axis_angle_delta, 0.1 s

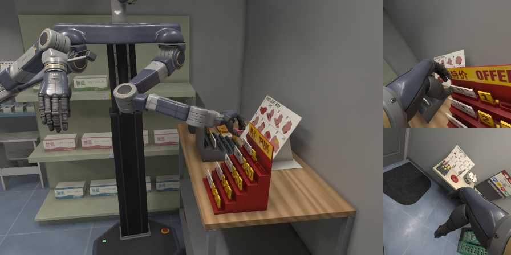R 532 -194 415, 0 0 -100, 100 0 0, 96, tips 15 -12 123, 21 106 124, 4 106 125, -13 107 122, -28 104 102. L 368 431 261, -12 58 -80, 54 -64 -55, 20, tips 15 -29 124, 24 -64 126, 7 -64 125, -10 -40 66, -21 -39 59. Base. Camera 1415 -48 700, -91 24 -35, 25 97 1

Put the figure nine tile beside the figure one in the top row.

right position: 0.0 0.0 0.0; rotation: -0.74 -0.67 -0.02 0.1
left position: -4.5 0.6 -1.3; rotation: -0.06 -0.34 0.94 13.4; gripper: 2.0; thumb: 0.0 0.0 0.0; index: 0.0 -0.1 0.0; middle: 0.0 -0.1 0.1; ring: 0.0 0.0 0.0; little: 0.0 0.0 0.0
base: 0.0 0.0 0.0
